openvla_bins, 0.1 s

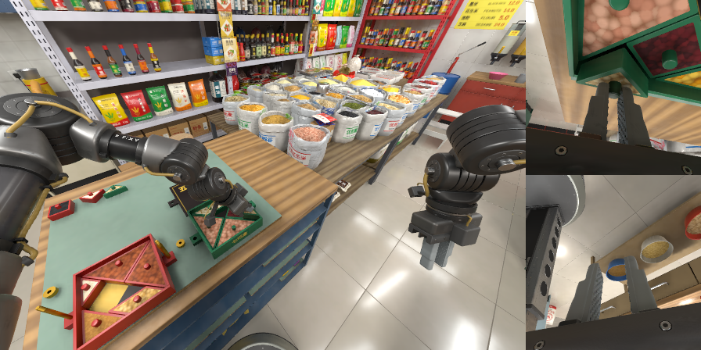R 379 191 389, 7 95 30, 98 -12 13, 24. L -50 109 602, 41 41 81, -64 -51 58, 11. Base. Camera 571, 0 -75 -66

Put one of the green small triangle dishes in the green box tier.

128 128 128 128 128 128 57 128 131 131 128 128 128 0 128 128 128
